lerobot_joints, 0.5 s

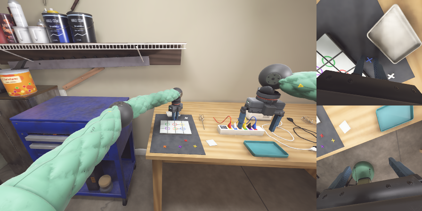R joints 103 60 -89 116 -79 98 -123, 675 -303 236, 0 0 -100, 0 -100 0, 110. L joints 87 7 -93 38 91 -85 80, 1066 44 14, 0 0 -100, 75 -66 0, 26. Torso joints 560. Camera 156 13 549, 89 16 -43, 18 -98 0
{"right_j1.pos": 103.2, "right_j2.pos": 60.3, "right_j3.pos": -89.2, "right_j4.pos": 116.5, "right_j5.pos": -79.1, "right_j6.pos": 97.9, "right_j7.pos": -123.1, "right_grip.pos": 100, "left_j1.pos": 86.7, "left_j2.pos": 7.3, "left_j3.pos": -92.8, "left_j4.pos": 38.4, "left_j5.pos": 90.5, "left_j6.pos": -84.8, "left_j7.pos": 80.3, "left_grip.pos": 24, "t1.pos": 559.9}

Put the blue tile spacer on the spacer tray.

{"right_j1.pos": 103.2, "right_j2.pos": 60.3, "right_j3.pos": -89.2, "right_j4.pos": 116.5, "right_j5.pos": -79.1, "right_j6.pos": 97.9, "right_j7.pos": -123.1, "right_grip.pos": 100, "left_j1.pos": 86.6, "left_j2.pos": 6.9, "left_j3.pos": -92.9, "left_j4.pos": 37.9, "left_j5.pos": 90.5, "left_j6.pos": -84.9, "left_j7.pos": 80.1, "left_grip.pos": 18, "t1.pos": 559.8}
